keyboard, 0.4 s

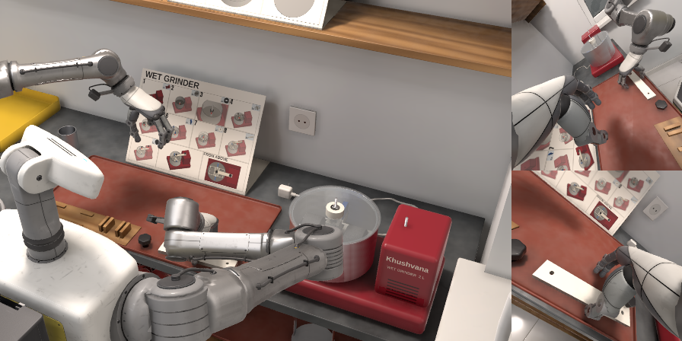R -139 1172 1250, 0 100 0, 39 0 92, 69, tips 12 8 134, 26 93 135, 7 93 135, -11 43 72. L -280 959 1447, 0 100 -1, -97 1 25, 54, tips 13 -16 134, 26 -85 136, 7 -86 136, -11 -44 71. Base. Camera 1197, 0 59 81, 100 -1 0

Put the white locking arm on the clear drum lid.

R> a1 f4 s2
